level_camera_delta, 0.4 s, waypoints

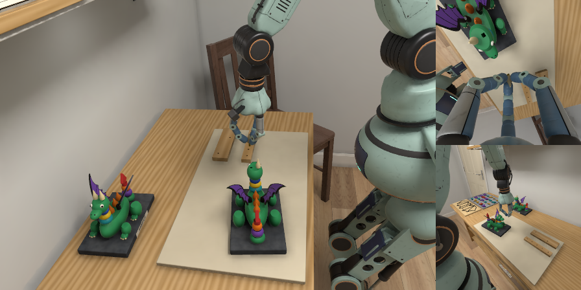R 44 502 808, -5 100 5, -48 -7 88, 7, tips 0 -10 146, 12 7 146, -10 5 146. Base. Camera 684, -4 54 84, 100 8 0

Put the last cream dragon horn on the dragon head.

R500479422501494500493t500507497i492496496m509494495 B500500500
